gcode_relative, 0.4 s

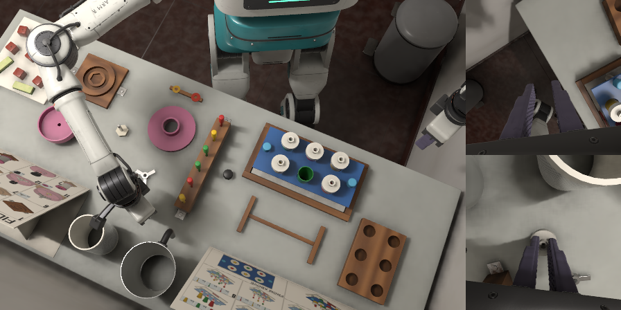R 500 -383 23, 0 0 -100, -77 -64 0, 14. L 409 310 163, 0 0 -100, 64 -77 0, 28. Base. Camera 728 -158 1185, -29 1 -96, 7 100 -1

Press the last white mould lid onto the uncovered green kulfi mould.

T1 G91 G1 X-1.5 Y16.8 Z73.7 A0.0 B-0.2 C3.5 S0.0
